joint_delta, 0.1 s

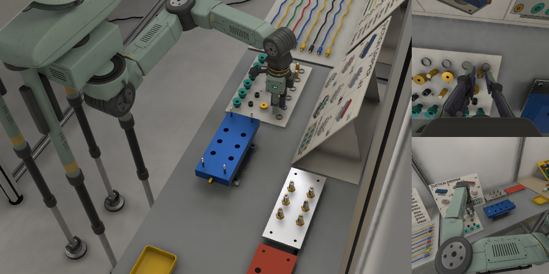R joints -91 99 82 104 79 96 153, 611 297 881, 0 0 -100, 21 -98 0, 21. Torso joints 605. Base. Camera 1073 -720 2029, -39 53 -75, 85 52 -8

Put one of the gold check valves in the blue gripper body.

R500500500500500500500479 B500500500
